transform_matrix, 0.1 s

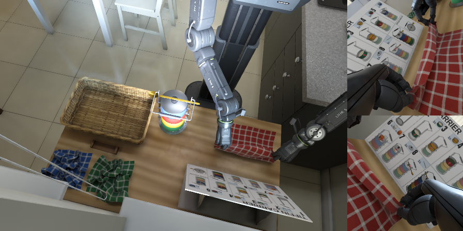R 468 14 83, 0 0 -100, 96 26 0, 0, tips 16 39 103, 20 50 106, 5 43 104, -8 36 47, -18 35 43. L 467 251 84, 1 0 -100, -77 64 -1, 0, tips 13 -36 103, 20 -47 105, 5 -45 105, -8 -36 47, -18 -35 43. Base. Camera 842 -171 1069, -42 -5 -91, -22 97 4
right matrix: -0.264 0.965 -0.004 0.468 0.965 0.264 -0.003 0.014 -0.002 -0.005 -1.000 0.083; gripper: 0.000; thumb: 0.016 0.039 0.103; index: 0.020 0.050 0.106; middle: 0.005 0.043 0.104; ring: -0.008 0.036 0.047; little: -0.018 0.035 0.043
left matrix: -0.642 -0.766 0.007 0.467 -0.766 0.642 -0.001 0.251 -0.004 -0.006 -1.000 0.084; gripper: 0.000; thumb: 0.013 -0.036 0.103; index: 0.020 -0.047 0.105; middle: 0.005 -0.045 0.105; ring: -0.008 -0.036 0.047; little: -0.018 -0.035 0.043
base: 0.000 0.000 0.000

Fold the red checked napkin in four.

right matrix: -0.263 0.965 -0.004 0.446 0.965 0.263 -0.005 0.015 -0.004 -0.005 -1.000 0.078; thumb: 0.014 0.045 0.100; index: 0.018 0.041 0.103; middle: 0.005 0.041 0.103; ring: -0.009 0.035 0.047
left matrix: -0.643 -0.766 0.008 0.445 -0.766 0.643 -0.002 0.251 -0.003 -0.007 -1.000 0.079; thumb: 0.014 -0.043 0.100; index: 0.019 -0.042 0.103; middle: 0.005 -0.041 0.103; ring: -0.009 -0.036 0.047
